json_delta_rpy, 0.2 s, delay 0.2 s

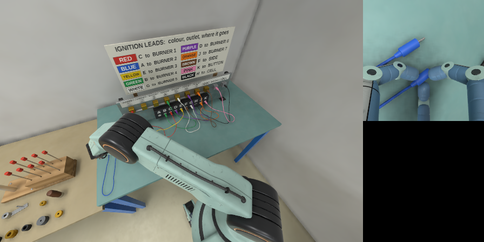R 542 429 826, 53 -4 -85, 35 -90 26, 17, tips 0 -16 132, 14 8 132, -14 9 132. Base. Camera 40 181 1547, 57 -24 -78, -38 -92 0

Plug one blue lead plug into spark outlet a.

{"arm": {"position": {"x": 0.0, "y": 0.2, "z": 4.0}, "grip": 0.00, "thumb": {"thumb_x": 0.0, "thumb_y": -1.1, "thumb_z": -0.2}, "index": {"index_x": -1.6, "index_y": -0.7, "index_z": -1.8}, "middle": {"middle_x": -0.5, "middle_y": 0.2, "middle_z": -1.5}}}
